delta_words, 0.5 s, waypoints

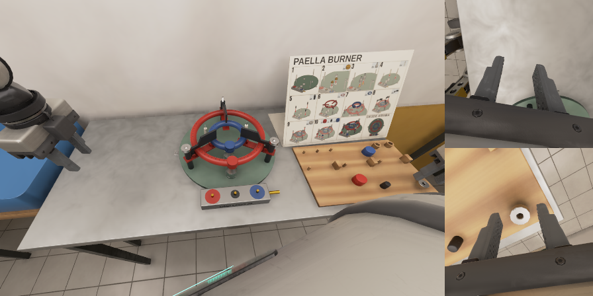R 617 444 240, 0 100 0, 98 0 -22, 45. L -327 311 219, 0 100 0, 3 0 100, 38. Base. Head -22 52. Camera 1342, 0 78 62, 100 0 0

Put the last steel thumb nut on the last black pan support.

R left 2 down 22 near 8 L right 1 away 1 tipaway 0 B500500500
